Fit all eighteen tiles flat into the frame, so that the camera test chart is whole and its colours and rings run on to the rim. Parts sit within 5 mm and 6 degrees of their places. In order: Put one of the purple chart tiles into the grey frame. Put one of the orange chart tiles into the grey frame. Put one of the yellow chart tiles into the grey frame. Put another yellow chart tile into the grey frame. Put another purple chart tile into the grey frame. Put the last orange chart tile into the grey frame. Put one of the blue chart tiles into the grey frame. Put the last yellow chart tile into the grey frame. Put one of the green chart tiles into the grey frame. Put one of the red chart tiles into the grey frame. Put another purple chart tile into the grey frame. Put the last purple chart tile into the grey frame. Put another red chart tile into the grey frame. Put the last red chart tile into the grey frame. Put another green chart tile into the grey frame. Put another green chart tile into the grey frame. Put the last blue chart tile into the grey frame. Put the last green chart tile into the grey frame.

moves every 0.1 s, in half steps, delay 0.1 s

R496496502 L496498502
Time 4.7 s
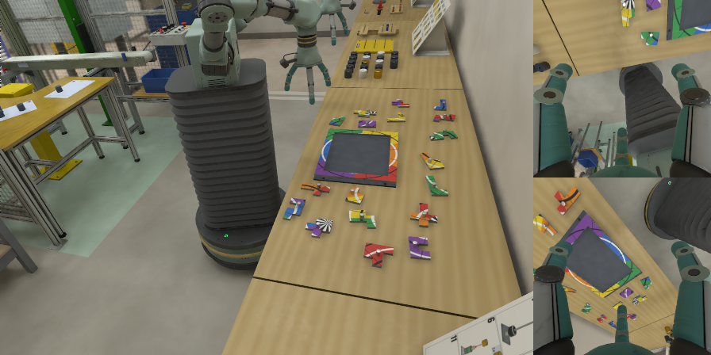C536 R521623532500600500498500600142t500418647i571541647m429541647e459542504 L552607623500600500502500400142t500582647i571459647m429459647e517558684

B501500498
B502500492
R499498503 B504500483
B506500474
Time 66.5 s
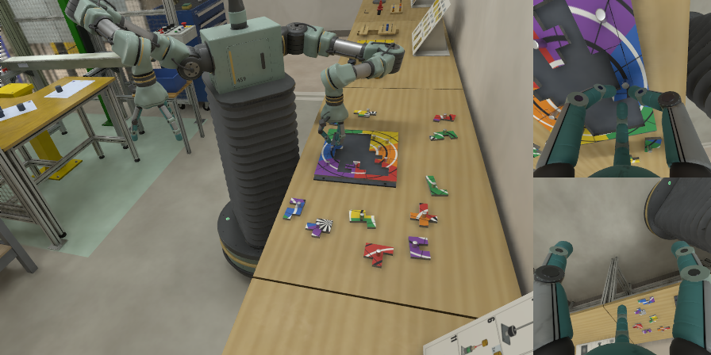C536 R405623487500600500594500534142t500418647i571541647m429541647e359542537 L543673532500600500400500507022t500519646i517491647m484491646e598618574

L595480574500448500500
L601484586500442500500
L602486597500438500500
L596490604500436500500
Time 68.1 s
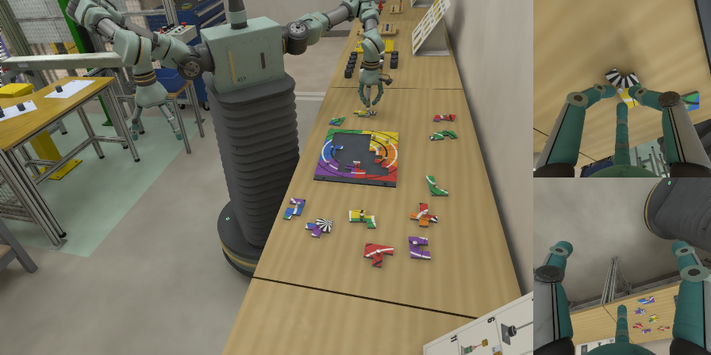C536 R405623487500600500594500534142t500418647i571541647m429541647e359542536 L589674600500600500462499407022t500519646i517490647m484491646e591589665

hold
hold
hold
hold
hold
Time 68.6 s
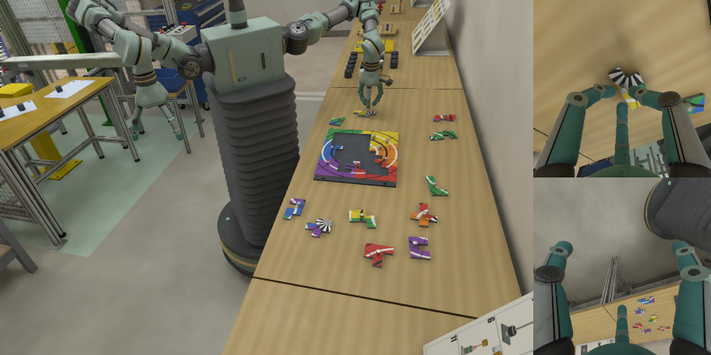C536 R405623487500600500594500534142t500418647i571541647m429541647e359542536 L589675601500600500464500407022t500519646i517490647m484491646e590589666

L498500501
L496500500
hold
hold
hold
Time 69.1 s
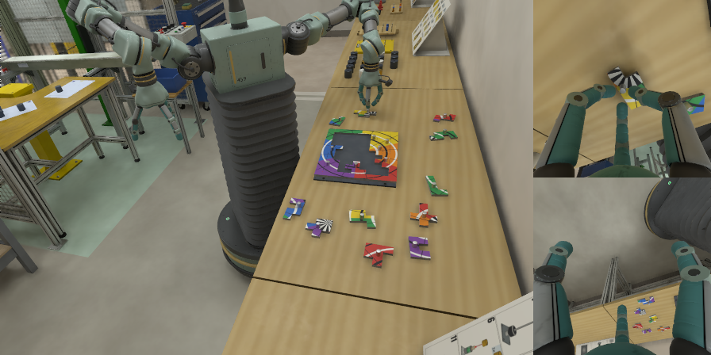C536 R405623487500600500594500534142t500418647i571541647m429541647e359542536 L589675601500600500464500407022t500519646i517490647m484491646e591589665

hold
L498512501
L496526502t500496500i496502499m503502500
L496534502i495503499m504502500
L499530503t500495500i495503500m504502500
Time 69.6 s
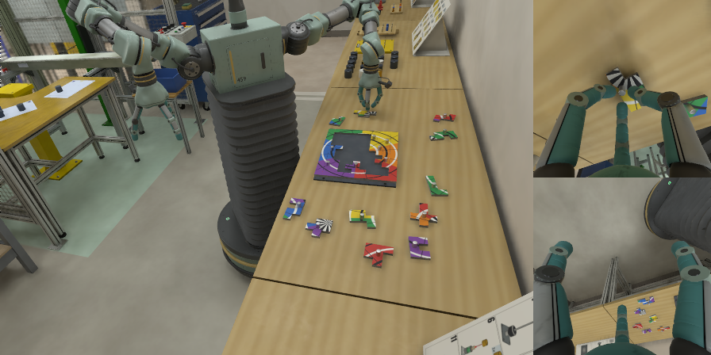C536 R405623487500600500594500534142t500418647i571541647m429541647e359542536 L589678601500600500464500407019t500517646i515491647m485491646e591590665

L499520503t500496500i496502500m504502500
Lt500496500i496502500m504502500
Lt500495500i495502500m504502500
Lt500499499i499501499m501501499
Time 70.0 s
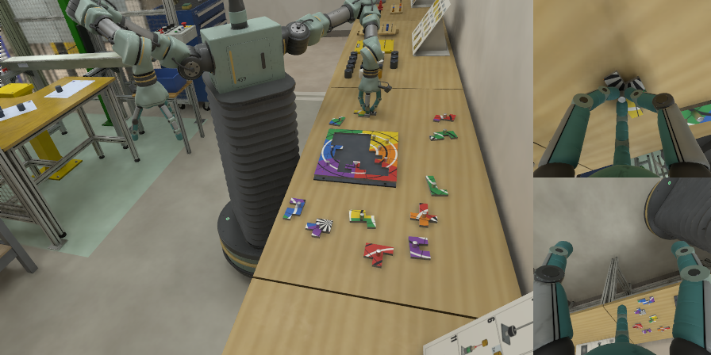C536 R405623487500600500594500534142t500418647i571541647m429541647e359542536 L589682601500600500464500407009t500512647i511494647m489493647e592591663

Lt500496497i494504496m506504496
L498496501t500492495i489507493m511507493
L498486501t500490495i487508492m513508492
L499470498500502500500i487507492
L494452483500512500500m512507493e500500504
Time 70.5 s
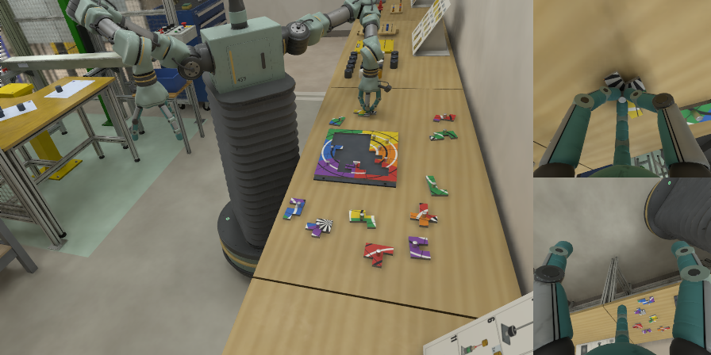C536 R405623487500600500594500534142t500418647i571541647m429541647e359542536 L589681601500600500464500407007t500511646i510495646m490494646e592591663

L488440461500524500500i488506493
L479442426498544501500
L473452395500560500500
L464468368500576500500
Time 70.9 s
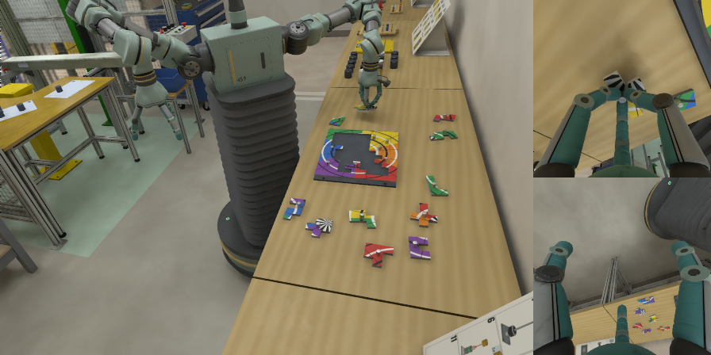C536 R405623487500600500594500534142t500418647i571541647m429541647e359542536 L586671590500600500445500417007t500511646i510495646m490494646e596593657

L460478352500586500500
L458488344500590500500
L456492343500592500500
L456498343498592501500e520572316
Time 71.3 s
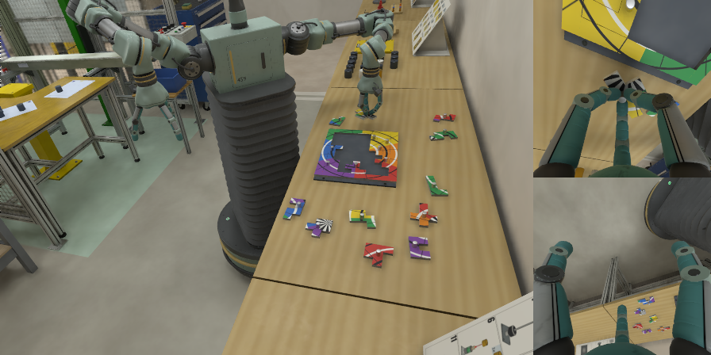C536 R405623487500600500594500534142t500418647i571541647m429541647e359542536 L580669565500600501411500455007t500511646i510495646m490494646e606608629

L457502345497592499500e504548319
L458508351497588499500
L461510363499582498500
L468508391499566498500
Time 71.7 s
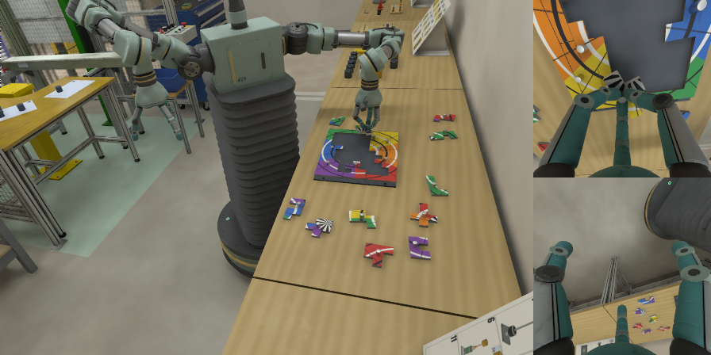C536 R405623487500600500594500534142t500418647i571541647m429541647e359542536 L573670539500600500400500505007t500511646i510495646m490494646e606615601

L478508419499550498500
L488512453498530501500
L492520475498516501500
L496528493
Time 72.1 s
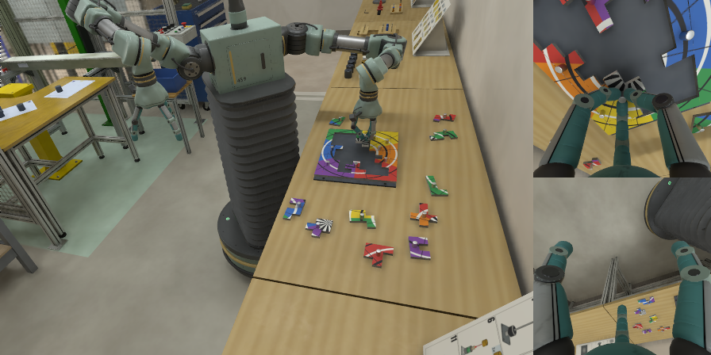C536 R405623487500600500594500534142t500418647i571541647m429541647e359542537 L570672528500600500404500527007t500511646i510495646m490494646e604615590

L499532498
L500524500
hold
hold
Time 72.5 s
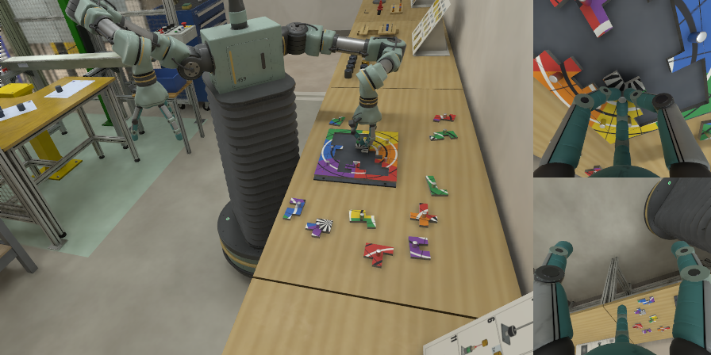C536 R405623487500600500594500534142t500418647i571541647m429541647e359542537 L570677527500600500404500529007t500511646i510495646m490494646e603618589

hold
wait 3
L500496504
hold
hold
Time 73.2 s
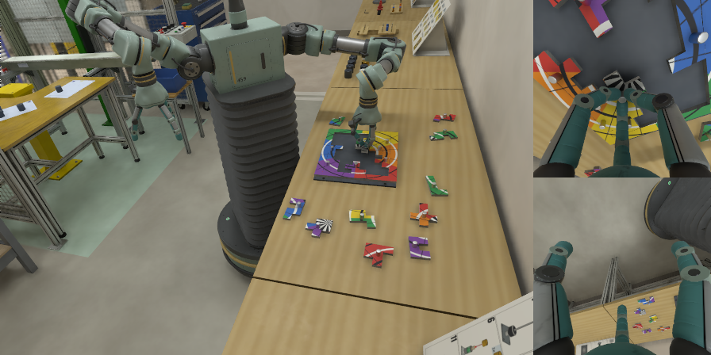C536 R405623487500600500594500534142t500418647i571541647m429541647e359542536 L570677527500600500404500528007t500511646i510495646m490494646e603618589

hold
L501506502
L501516502
L504518503
L503512501t500493496i491505495m510505494
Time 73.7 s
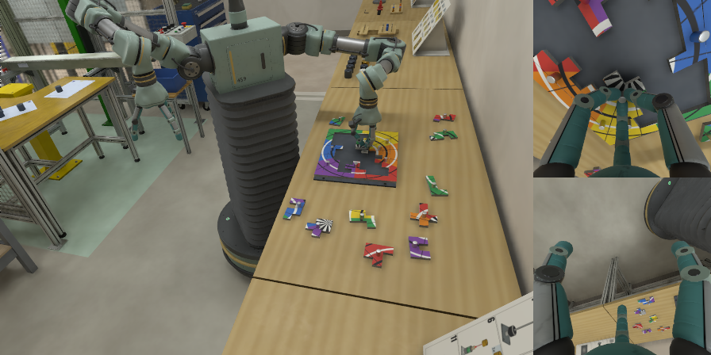C536 R405623487500600500594500534142t500418647i571541647m429541647e359542536 L570679527500600500404500528007t500511646i510495646m490494646e603619590

L503506501t500498499i497502499m503502499
Lt500501500i501500500m499500500
L499500503t500502500i502499500m498499500
L499496503t500503500i503498500m497498500
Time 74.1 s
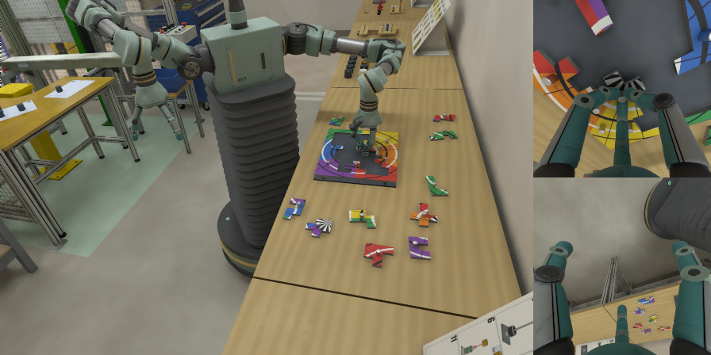C536 R405623487500600500594500534142t500418647i571541647m429541647e359542536 L570680527500600500404500528010t500513646i511494646m489494646e603620590

L499480503t500504500i503498500m497498500
L502462504500498500500t500504500i504497500m496498500
L516450505500486500500t500503500m497498500
L538450510500468500500t500502500
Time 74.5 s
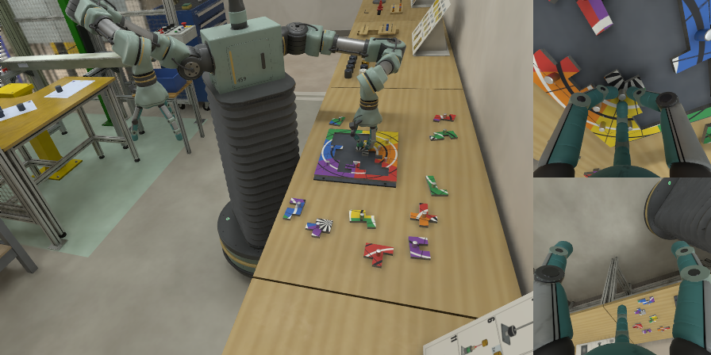C536 R405623487500600500594500534142t500418647i571541647m429541647e359542536 L570677527500600500404500528018t500517646i515492646m485492646e604617590

L571460516500442500500
L600472522500420500500i501499500
L623480528500400500500
L639486532500388500500
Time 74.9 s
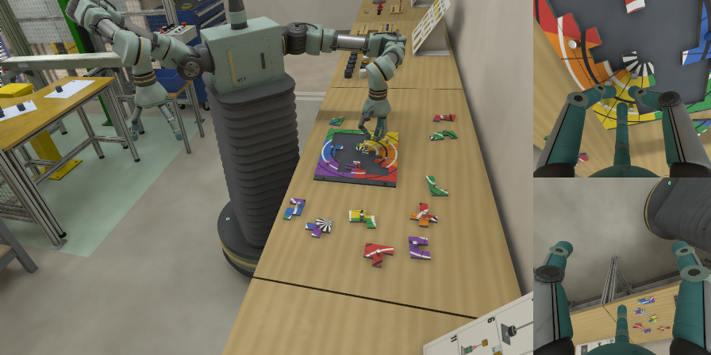C536 R405623487500600500594500534142t500418647i571541647m429541647e359542537 L583671530500600500400500494022t500519646i516491646m484491646e606614598

L647488534500382500500
L648492534500380500500
L650496533499380498500
L648500534501380497500
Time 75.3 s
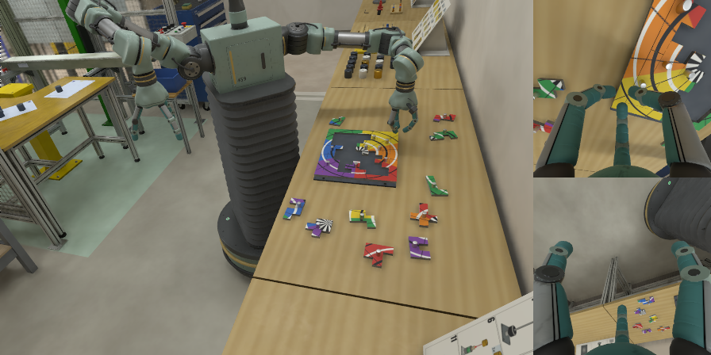C536 R405623487500600500594500534142t500418647i571541647m429541647e359542536 L607669535499600500427499432022t500519646i517490646m484491646e607613606

L648506534501380497500
L646508533501382497500
L633510530499390498500
L614512526499406498500
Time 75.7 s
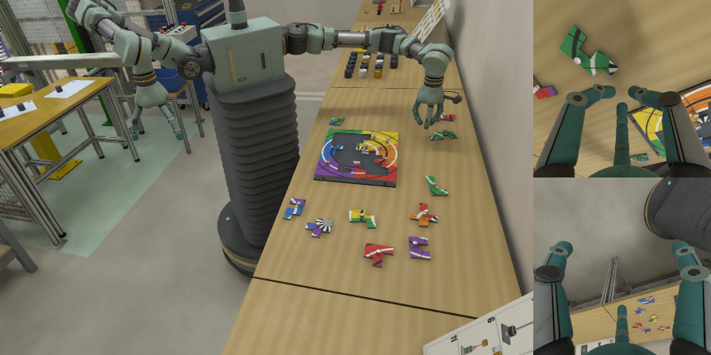C536 R405623487500600500594500534142t500418647i571541647m429541647e359542536 L633671540499600500489500401022t500519646i517490646m484491646e607614606

L583518519499430498500
L553524512501454497500
L525520505
hold
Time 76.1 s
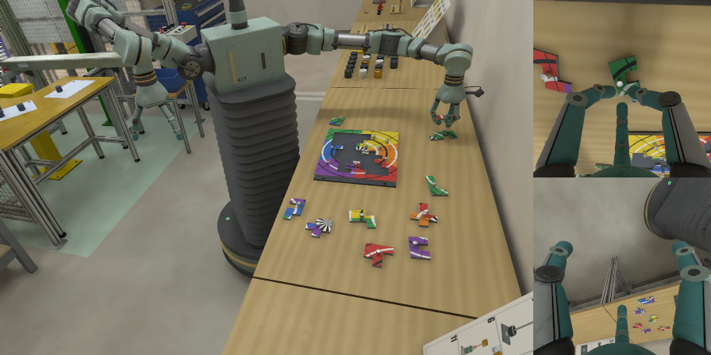C536 R405623487500600500594500534142t500418647i571541647m429541647e359542536 L647674544499600500529500404022t500519646i517490646m484491646e606616601

L501500502499498498500
hold
hold
hold
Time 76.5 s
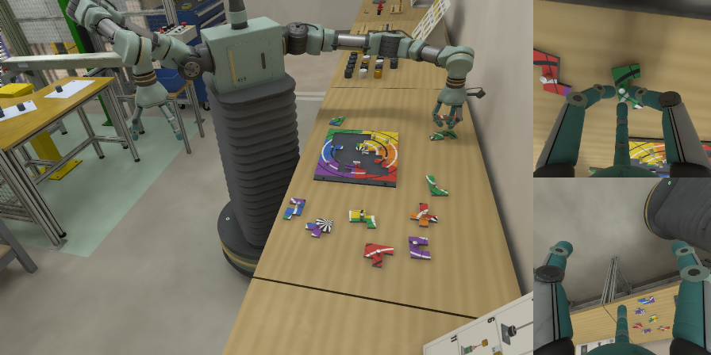C536 R405623487500600500594500534142t500418647i571541647m429541647e359542537 L648675544500600500531500405022t500519646i517490646m484491646e606616601

hold
hold
L496496500
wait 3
L497512504
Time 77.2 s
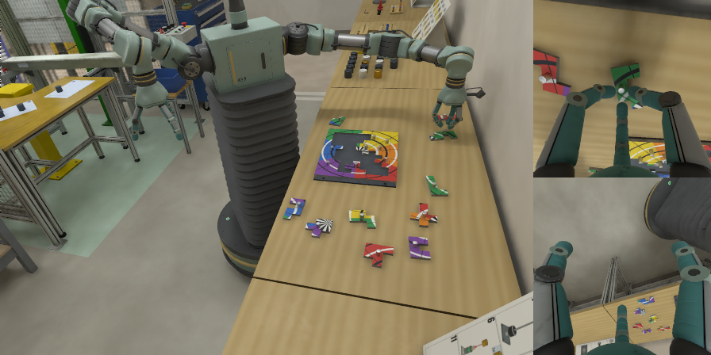C536 R405623487500600500594500534142t500418647i571541647m429541647e359542536 L647675543500600500531500405022t500519646i517490646m484491646e606616601

L497526504t500497500i497502500m503502500
L497534504t500496500i496502500m504502500
L496530502e496522491
L498518501t500496500i496502500m504502500e496518488
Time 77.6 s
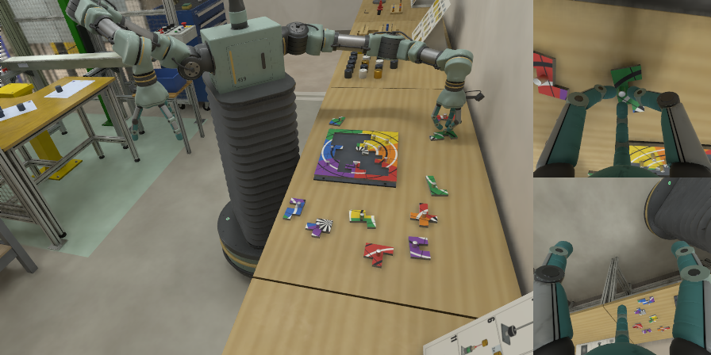C536 R405623487500600500594500534142t500418647i571541647m429541647e359542536 L647680544500600500531500405016t500516646i514492646m486492646e606618601

Lt500496500i496502500m504502500
L498500501500500500500t500496500i496502500m504502500
Lt500496500i498501500m502501500
L497498504t500498499i497502498m503502498
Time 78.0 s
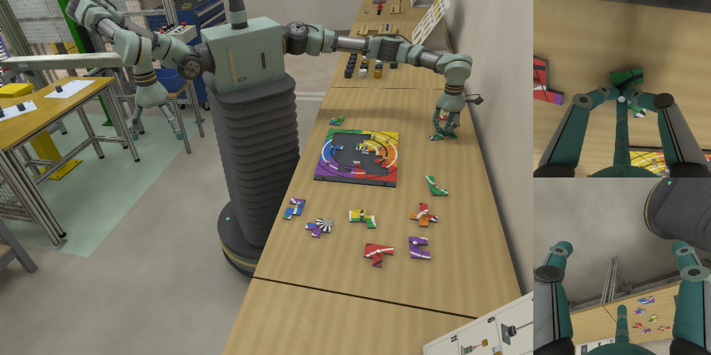C536 R405623487500600500594500534142t500418647i571541647m429541647e359542536 L647681544500600500531500405009t500512647i511493647m489494647e605620601

L497496504t500495497i492505495m508505495
L499486503t500491495i487508492m513508492
L496470502500498500500t500490495i487508492m513508492
L481450503500492500500m513507492
L461438502500484500500i488507493
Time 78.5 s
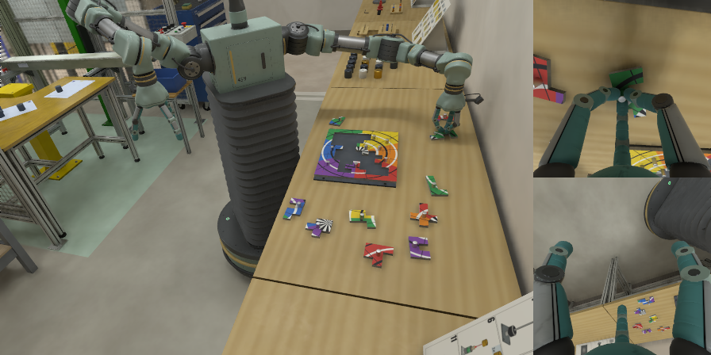C536 R405623487500600500594500534142t500418647i571541647m429541647e359542536 L647679544500600500531500405007t500511646i510494646m490495646e606618602

L429440502500474500500
L403452501500462500500
L378466502500452500500
L363478503500444500500
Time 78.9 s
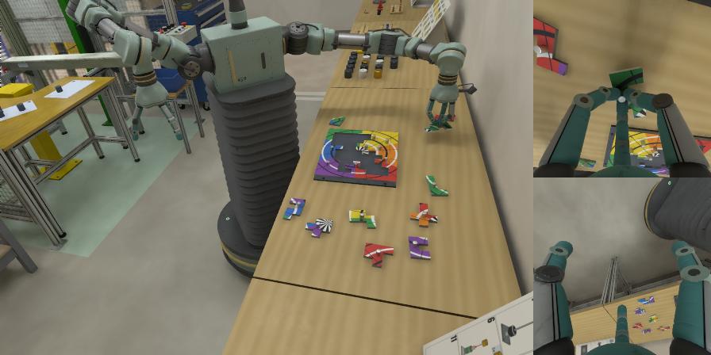C536 R405623487500600500594500534142t500418647i571541647m429541647e359542536 L638671544501600500543500410007t500511646i510494646m490495646e607615607

L357484504499442503500
L354488503499440503500
L352492504499440503500
L352496504501440502500
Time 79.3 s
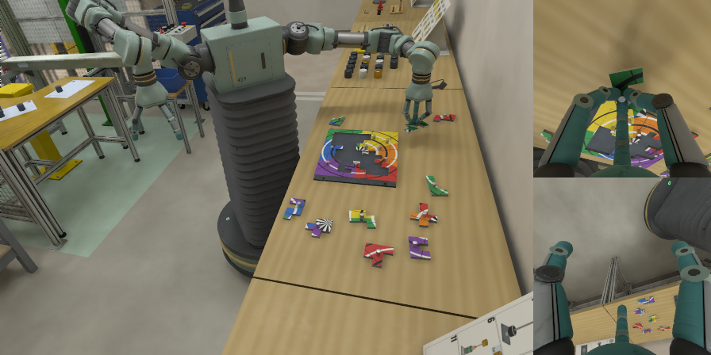C536 R405623487500600500594500534142t500418647i571541647m429541647e359542536 L612668544501600500573499432007t500511646i510494646m490495646e607617614

L352500504501440502500
L354502503501440502500e490546462
L356506502499440503500e487550451
L356510502499442503500e485546443
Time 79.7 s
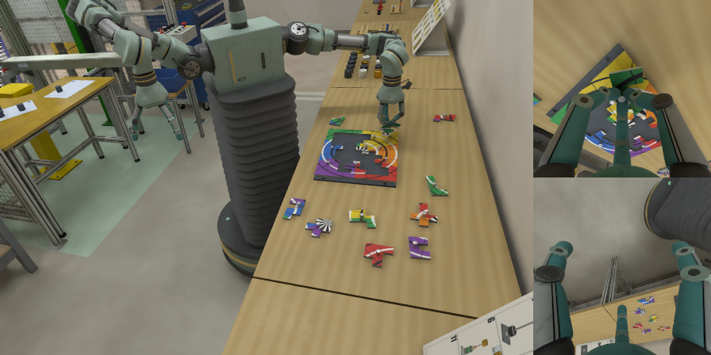C536 R405623487500600500594500534142t500418647i571541647m429541647e359542536 L587668544501600500592499461007t500511646i510494646m490495646e606623610

L362512501499444503500e486530436
L372510503501448502500e485522429
L397508504501456502500e487514437
L424510504500468500500e489510450
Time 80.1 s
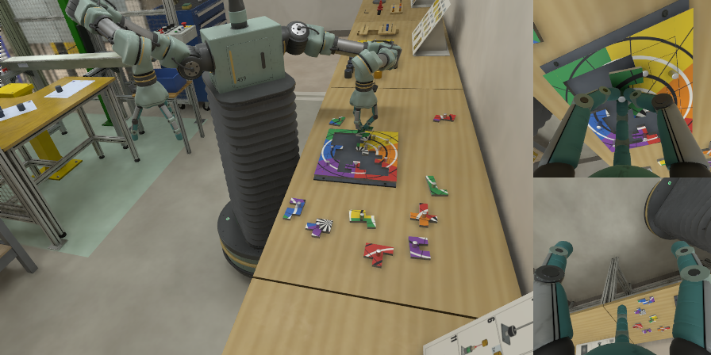C536 R405623487500600500594500534142t500418647i571541647m429541647e359542536 L565670545500600500600500492007t500511646i510494646m490495646e603627599

L454526503500480500500e493510472
L474540502
L488538504501496502500
hold
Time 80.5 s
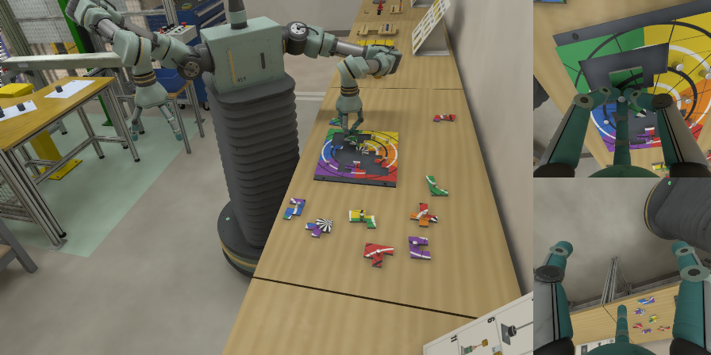C536 R405623487500600500594500534142t500418647i571541647m429541647e359542536 L557674545501600500600499504007t500511646i510494646m490495646e602629596

hold
hold
Lt500490494m512506493
hold
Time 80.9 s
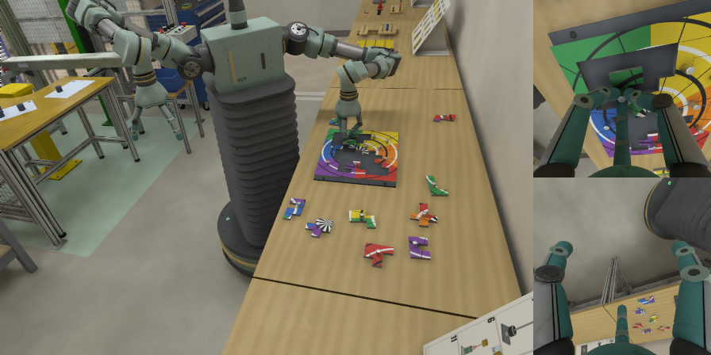C536 R405623487500600500594500534142t500418647i571541647m429541647e359542536 L556677545500600500600500504007t500511646i510494646m490495646e602630596

hold
hold
L501498502
L503498501
hold
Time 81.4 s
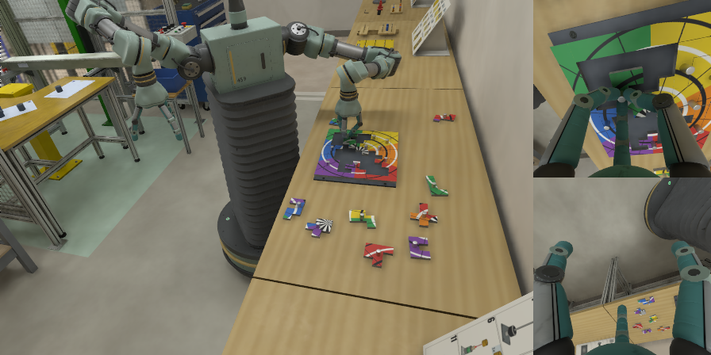C536 R405623487500600500594500534142t500418647i571541647m429541647e359542536 L556677545500600500600500504007t500511645i510494646m490494646e602630597

L501498502
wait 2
L499506503
L498514501
L500516500500502500500
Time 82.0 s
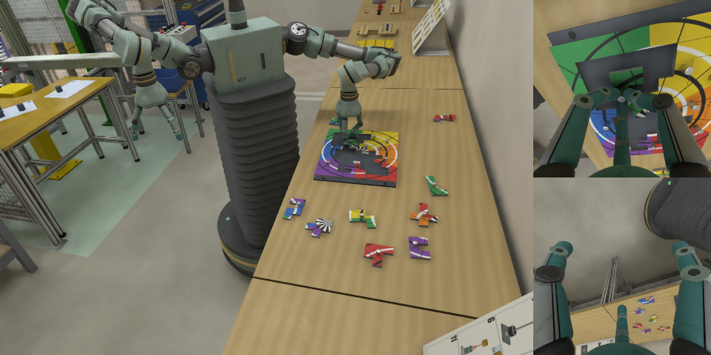C536 R405623487500600500594500534142t500418647i571541647m429541647e359542536 L557678545500600500600500504007t500511645i510494646m490494646e602631597

L501510497t500493497i490505495m509505495
L501506497t500498499i497502499m503502499
Lt500501500i501500500m499500500
Lt500502500i502499500m498499500
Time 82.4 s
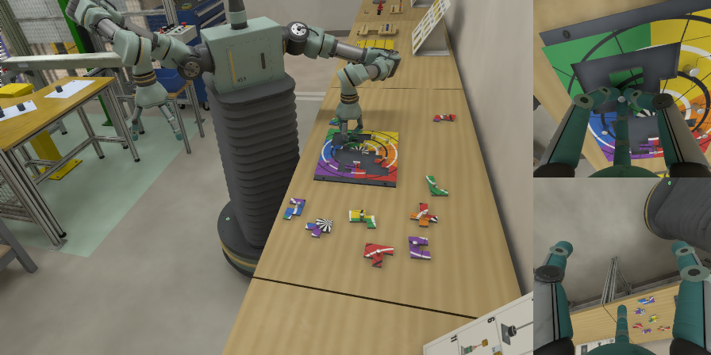C536 R405623487500600500594500534142t500418647i571541647m429541647e359542536 L557680544500600500600500503008t500511646i510494646m490494646e602632597

L501496502t500503499i503498499m497498499
L501482502t500504500i503498500m497498500
L504464503t500504500i504498500m496497500
L517452507500502500500t500504501
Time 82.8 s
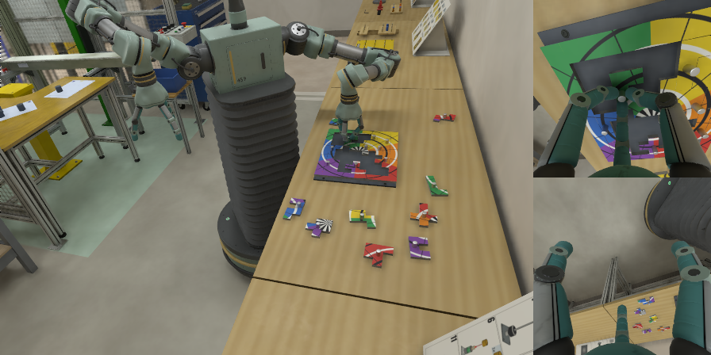C536 R405623487500600500594500534142t500418647i571541647m429541647e359542536 L557679544500600500600500503016t500516646i514492646m487493646e602631597

L538452513500506500500
L569462522500512500500
L597474530500518500500i501499500
L623482537500522500500m499500500
